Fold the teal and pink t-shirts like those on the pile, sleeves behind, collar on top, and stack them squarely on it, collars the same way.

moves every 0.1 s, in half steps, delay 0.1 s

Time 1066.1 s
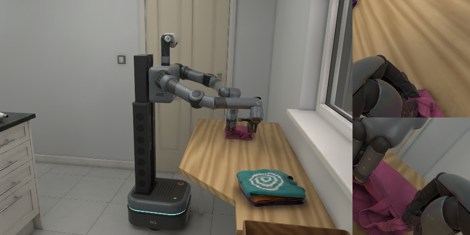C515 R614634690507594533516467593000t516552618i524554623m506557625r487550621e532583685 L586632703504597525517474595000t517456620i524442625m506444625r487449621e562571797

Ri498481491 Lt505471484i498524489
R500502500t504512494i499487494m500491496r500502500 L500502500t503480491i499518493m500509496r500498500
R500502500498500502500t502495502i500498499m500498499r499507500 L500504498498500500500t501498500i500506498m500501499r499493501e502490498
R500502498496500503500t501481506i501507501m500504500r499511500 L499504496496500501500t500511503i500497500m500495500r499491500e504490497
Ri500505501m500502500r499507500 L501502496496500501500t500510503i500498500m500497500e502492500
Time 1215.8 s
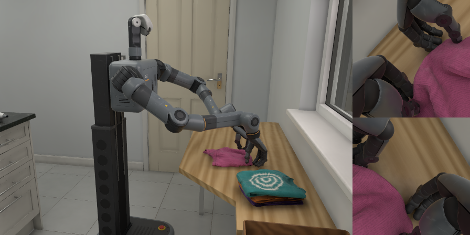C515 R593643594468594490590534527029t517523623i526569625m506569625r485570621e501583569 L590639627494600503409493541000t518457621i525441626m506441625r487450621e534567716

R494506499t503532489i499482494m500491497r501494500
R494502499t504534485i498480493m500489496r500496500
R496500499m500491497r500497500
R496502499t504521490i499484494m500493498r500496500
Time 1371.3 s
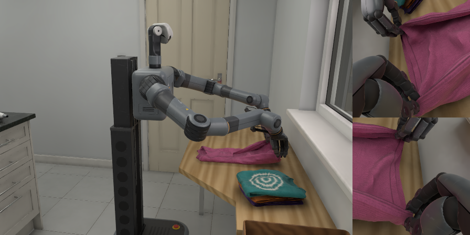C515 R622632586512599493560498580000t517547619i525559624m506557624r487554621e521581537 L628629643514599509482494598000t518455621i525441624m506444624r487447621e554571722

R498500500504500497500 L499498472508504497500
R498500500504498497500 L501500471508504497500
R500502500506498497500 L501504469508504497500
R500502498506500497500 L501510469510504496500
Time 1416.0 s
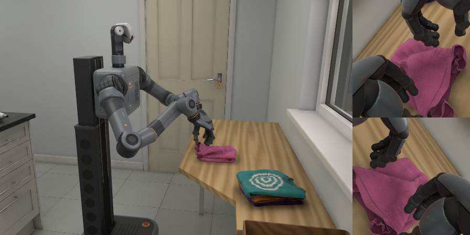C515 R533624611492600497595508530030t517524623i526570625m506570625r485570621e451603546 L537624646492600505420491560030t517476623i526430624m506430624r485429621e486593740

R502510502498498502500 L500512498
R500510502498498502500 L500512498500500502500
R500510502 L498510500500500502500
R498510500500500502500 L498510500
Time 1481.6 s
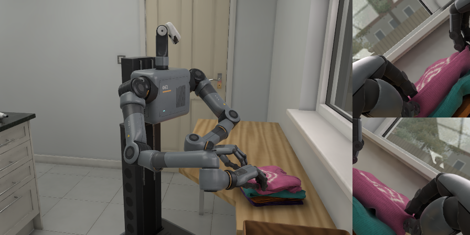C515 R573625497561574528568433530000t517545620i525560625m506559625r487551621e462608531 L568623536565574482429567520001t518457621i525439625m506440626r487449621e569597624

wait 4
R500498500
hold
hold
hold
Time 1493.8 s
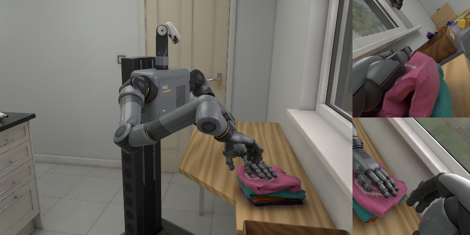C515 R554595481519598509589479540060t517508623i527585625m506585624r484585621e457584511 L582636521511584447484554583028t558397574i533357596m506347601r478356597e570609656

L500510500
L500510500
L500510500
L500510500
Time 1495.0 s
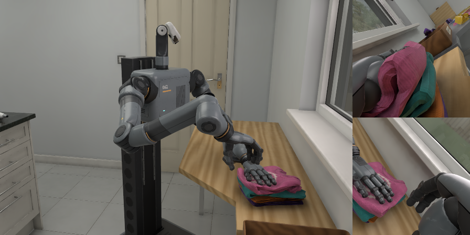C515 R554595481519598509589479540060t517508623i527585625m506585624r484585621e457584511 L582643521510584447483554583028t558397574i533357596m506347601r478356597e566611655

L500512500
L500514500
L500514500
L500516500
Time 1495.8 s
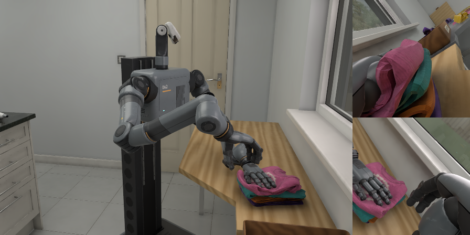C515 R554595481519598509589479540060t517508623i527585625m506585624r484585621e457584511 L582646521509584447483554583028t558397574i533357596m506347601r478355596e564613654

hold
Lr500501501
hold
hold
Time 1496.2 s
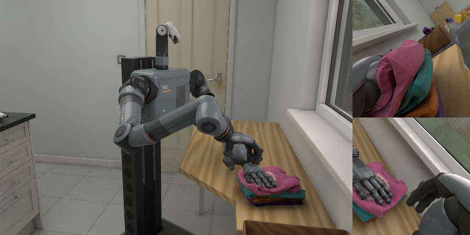C515 R554595481519598509589479540060t517508623i527585625m506585624r484585621e457584511 L582646521510585447483553583028t558397574i533358596m506347601r478356597e565612655

Lt499500501
Lt498500501
hold
Lt497499500
hold
Lt498499500
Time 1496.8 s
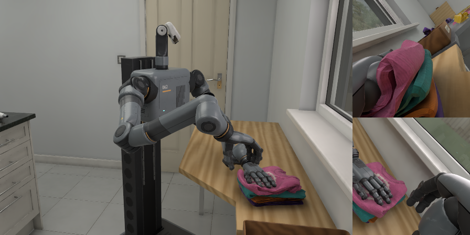C515 R554595481519598509589479540060t517508623i527585625m506585624r484585621e457584511 L582645521510584447483554583027t555396574i533358596m506347601r478356597e565612655

Lt498499500
L500508500
L500510500t498500499
L500512500
L502512500t498500500
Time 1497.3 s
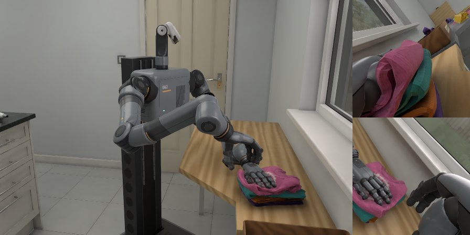C515 R554595481519598509589479540060t517508623i527585625m506585624r484585621e457584511 L582646521510584447483554583027t553396574i533358596m506347601r478356597e565613655

Lt501500500
L500512500t501500500
hold
L500514500m500501501
Li500500501r500501501
hold
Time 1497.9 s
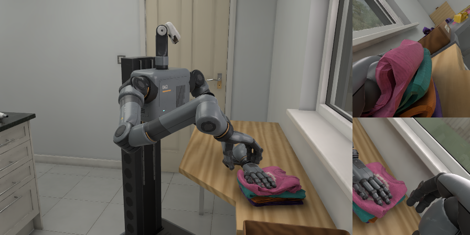C515 R554595481519598509589479540060t517508623i527585625m506585624r484585621e457584511 L582646521509584447483554583026t553395574i533357596m506347601r478356597e564613654

Li500500501
Li500500499
Li500499499
Li500498498
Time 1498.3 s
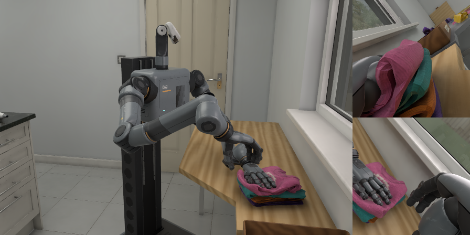C515 R554595481519598509589479540060t517508623i527585625m506585624r484585621e457584511 L582646521509584447483553583026t553395574i533357597m506347602r478356597e565613654

L500504500
L500496500502500498500i500499498
L500486498i500499498m500500499
L500476498
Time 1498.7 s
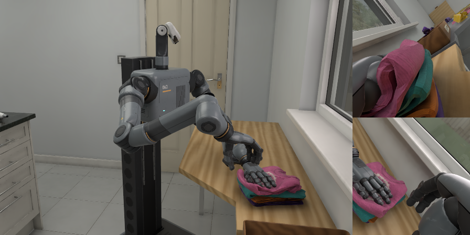C515 R554595481519598509589479540060t517508623i527585625m506585624r484585621e457584511 L582645521510585448484553583027t553395574i533357596m506347602r478356597e566612655

L498466498t500500501r500500501
L496462499i500499498m500499500
L492460499t502500501r500500499
L487460498t504501500i500499498r500499499
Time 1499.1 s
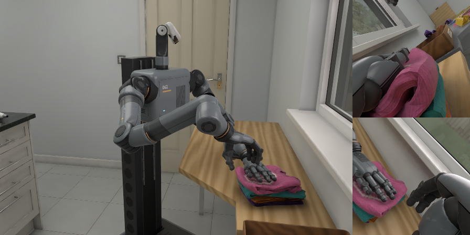C515 R554595481519598509589479540060t517508623i527585625m506585624r484585621e457584511 L581638521510585448484553583026t553396574i533358598m506347601r478356598e569610655

L479466496t503501500r500499499
L473476497t503501499
L471488495
L471496495t501500500r500501501
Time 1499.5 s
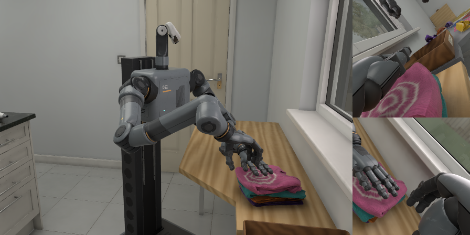C515 R554595481519598509589479540060t517508623i527585625m506585624r484585621e457584511 L576631520510585448484553583027t557397574i533359599m506347601r478355597e570608654

L475502496
L479502498
L487502498
L496500499t501500500
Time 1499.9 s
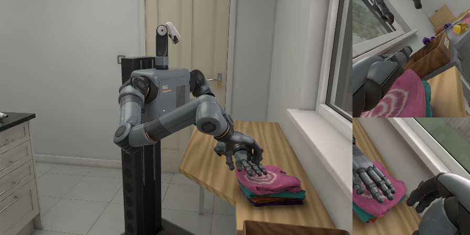C515 R554595481519598509589480540060t517508623i527585625m506585624r484585621e457584511 L571631519510585448484553583027t558397574i533359599m506347601r478356598e567610653

hold
L500500500
Lt497499500
hold
L500506500502500500500
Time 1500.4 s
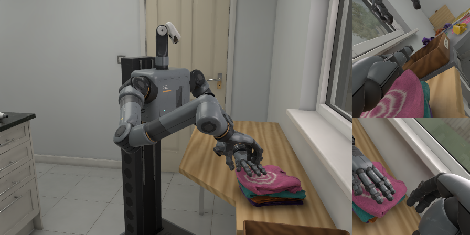C515 R554595481519598509589480540060t517508623i527585625m506585624r484585621e457584511 L571632519510585448484553583028t559397574i533359599m506347601r478356597e567611653

L500520502504500499500t501500500
L501530504504500499500t501500500
L501532504504500501500
L500526502t501500500
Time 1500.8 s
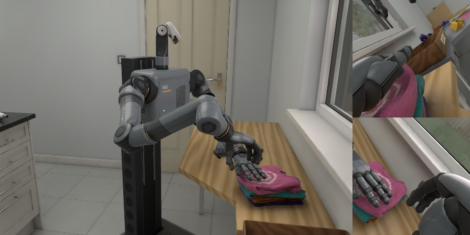C515 R554595481519598509589480540060t517508623i527585625m506585624r484585621e457584511 L571636519510586450484551585027t559397574i533359599m506347601r478356597e566611653

L500514502
hold
Lt497499500
hold
hold
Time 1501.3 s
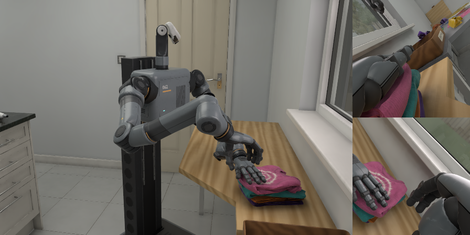C515 R554595481519598509589479540060t517508623i527585625m506585624r484585621e457584511 L571639520510587451483550585028t561398574i533359599m506347601r478356597e565612653

L500504500t501500500
L500508500t501500500
L500512500
L500512500t500501500
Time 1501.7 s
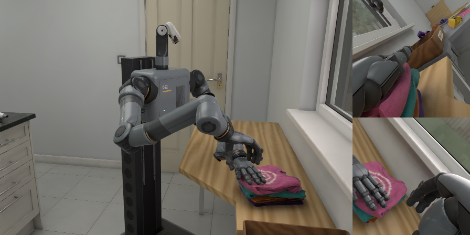C515 R554595481519598509589479540060t517508623i527585625m506585624r484585621e457584511 L571640520510587451484550585027t559397574i533359599m506347601r478356597e565612653

L500510500t501500500
L500510500t499500500
L500512500
L500512500
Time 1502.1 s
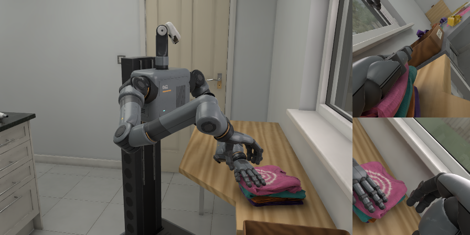C515 R554595481519598509589479540060t517508623i527585625m506585624r484585621e457584511 L571642520510587451484550585028t559397574i533359599m506347601r478356597e564613653

L500512500
L502512502
L502512502
L500512500e502498498
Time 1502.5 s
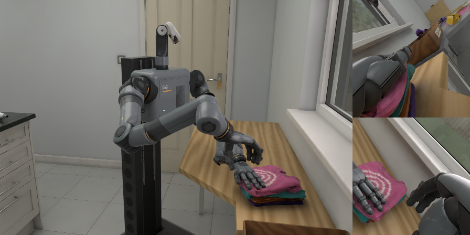C515 R554595481519598509589479540060t517508623i527585625m506585624r484585621e457584511 L571645520510586451484550585027t558397574i533359599m506347601r478356597e562614653

L500512500e502498498
L502514500i500497496e496502499
L502516500i500497495r500501500e492506499
L502516500i500497495
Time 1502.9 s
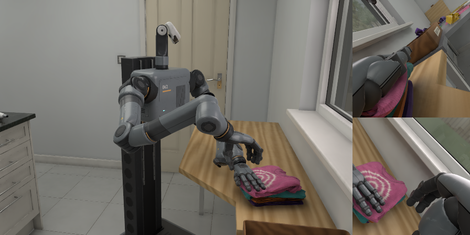C515 R554595481519598509589479540060t517508623i527585625m506585624r484585621e457584511 L571647520510586451484550585027t558397574i533359599m506347601r478355597e562614653

L502518500t501500500i500497494m500501500
L502520500502498502500i500497495
L502522500i500497494
L502524502i500497493m500501501r500502502
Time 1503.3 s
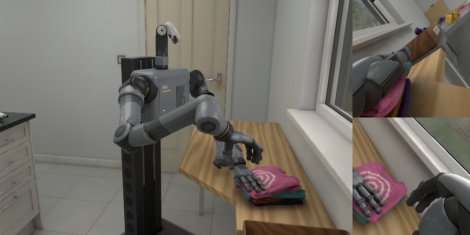C515 R554595481519598509589479540060t517508623i527585625m506585624r484585621e457584511 L571648520510586451483550585028t559397574i533357596m506347600r478355595e561615652

L502500500500500500500t499500500i501496492r500502503
Li500497493m500502502
Li500501501m500502503r500502503
Li499505508r500502503
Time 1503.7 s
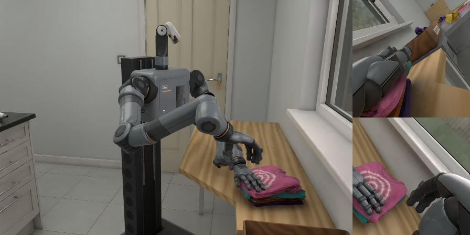C515 R554595481519598509589479540060t517508623i527585625m506585624r484585621e457584511 L571648520510587451483550585030t558397574i534353589m506347600r478355596e561615652

Li499504508
Li500502504
Li500501502
hold
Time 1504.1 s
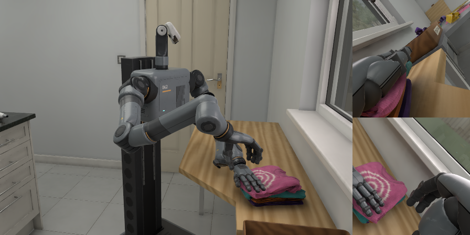C515 R554595481519598509589479540060t517508623i527585625m506585624r484585621e457584511 L571648519510586451483550585028t558397574i533356595m506347602r478356597e561615653

Li500501501
Lt499500500
hold
Lt498499500i500501500
Lt498499500
Lt497499500m500501500r500502501
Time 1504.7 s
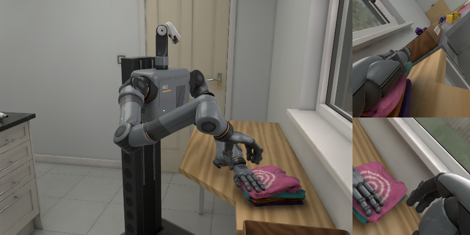C515 R554595481519598509589479540060t517508623i527585625m506585624r484585621e457584511 L571648519510586450483551585027t556397574i533358597m506348602r478356597e561615653

L502500502502500502500t497499500
L502490502m500500499
L502480500r500501501
L504472499m500499500
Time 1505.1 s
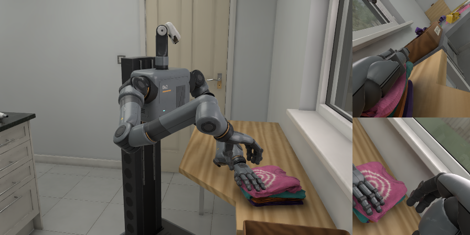C515 R554595481519598509589479540060t517508623i527585625m506585624r484585621e457584511 L571646520510587451483550585026t554396574i533358596m506348601r478357598e562614653

L502466500r500499500
L502466502500502502500t503500500r500499499
L504464501t504501500r500499499
L508464501
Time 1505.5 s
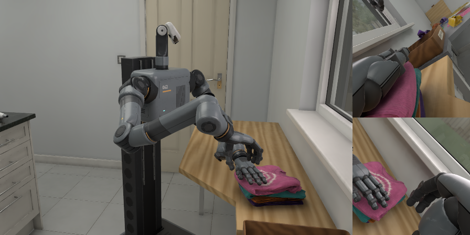C515 R554595481519598509589479540060t517508623i527585625m506585624r484585621e457584511 L572639520509587451483550585026t555396574i533358596m506347601r478357598e566611653

L519462503t502501500
L529462505
L539464505
L546470508
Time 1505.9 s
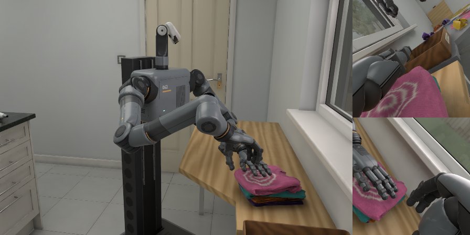C515 R554595481519598509589479540060t517508623i527585625m506585624r484585621e457584511 L577631520509587451483550585027t558397574i533358596m506347602r478356597e572607654

L548480508
L548492508
L550498508502500500500
L550500508
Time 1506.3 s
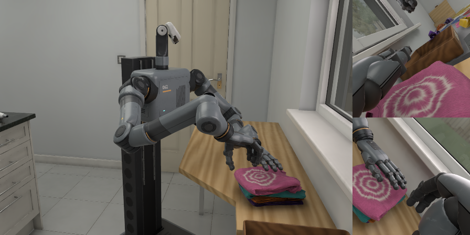C515 R554595481519598509589479540060t517508623i527585625m506585624r484585621e457584511 L587627522509587451483549585028t558397574i533358596m506347602r478356597e578601656

L548500506502500500500
L546502506
L540502507
L534504506
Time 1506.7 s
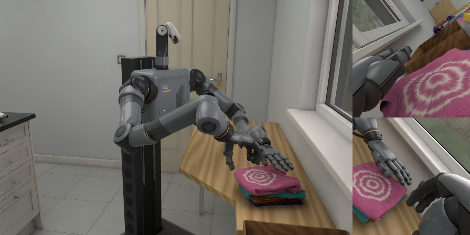C515 R554595481519598509589479540060t517508623i527585625m506585624r484585621e457584511 L598627524509588453483548586028t558397574i533358596m506347602r478356597e583595657

L529508505
L525516506
L519518505
L514518502
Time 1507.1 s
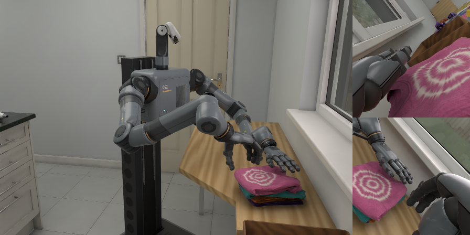C515 R554595481519598509589479540060t517508623i527585625m506585624r484585621e457584511 L604629525509588452483548586028t558397574i533358596m506347602r478356597e585593657

L506512501
hold
L500500502
hold
L500500500
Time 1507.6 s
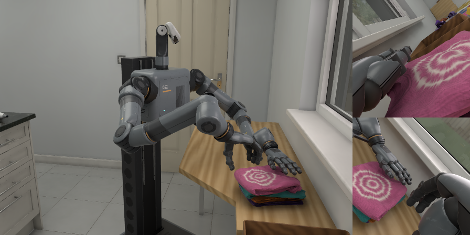C515 R554595481519598509589479540060t517508623i527585625m506585624r484585621e457584511 L606631526509588453483548586028t558397574i533358596m506347602r478356597e585594657

L500504500
L500508500
L500512500
L498512500
